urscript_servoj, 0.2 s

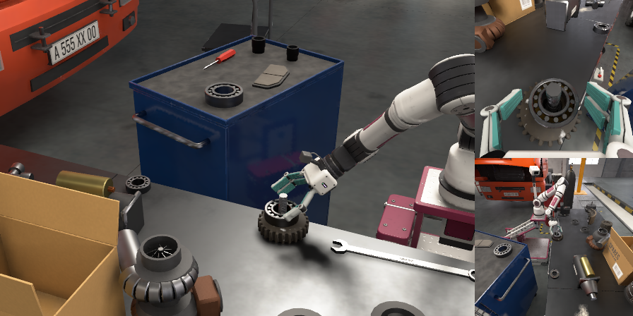R joints 9 51 -59 141 -29 -54 -126, 550 -439 73, 39 -66 -64, -86 -51 0, 106. Torso joints 386. Camera 1701 -76 924, -79 -34 -51, -39 92 0
servoj([0.1527, 0.8932, -1.0328, 2.4605, -0.4977, -0.9351, -2.1940])
rq_move(30)
set_torso([0.386])

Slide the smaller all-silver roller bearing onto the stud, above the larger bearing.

servoj([0.1172, 0.7527, -1.1117, 2.4403, -0.6245, -0.8157, -2.1731])
